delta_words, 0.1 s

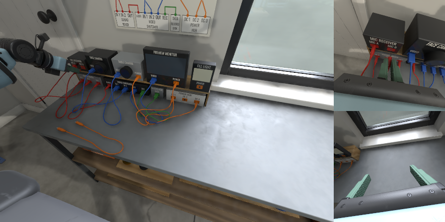R 431 166 154, 10 71 70, 99 1 -15, 110. L -429 316 573, 21 70 68, 96 0 -29, 9. Base. Head 17 46. Camera 430, 0 72 70, 100 0 0

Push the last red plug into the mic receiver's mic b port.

L right 1 up 1 away 5 tipaway 0 close 9 B500500500
